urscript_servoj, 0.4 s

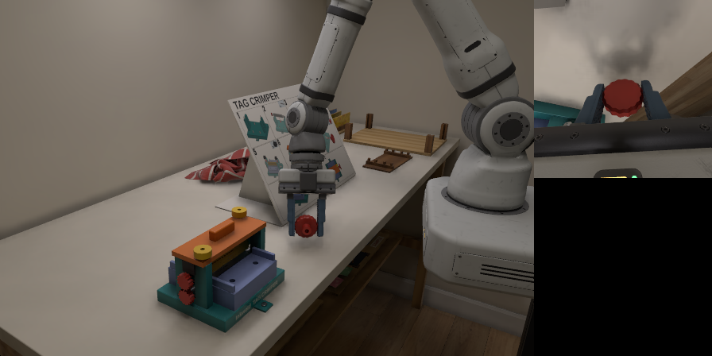R joints -12 29 134 52 31 36, 396 164 38, -13 38 -92, -95 -31 0, 45. Torso joints 481. Base. Camera 231 952 437, 28 -90 -34, -95 -31 2
servoj([-0.2140, 0.5033, 2.3339, 0.9028, 0.5332, 0.6268])
rq_move(150)
set_torso([0.481])
set_base([0.000, 0.000, 0.0000])

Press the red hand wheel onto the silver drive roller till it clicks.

servoj([-0.2947, 0.4981, 2.2943, 1.0607, 0.4550, 0.8409])
rq_move(172)
set_base([0.000, 0.000, 0.0001])
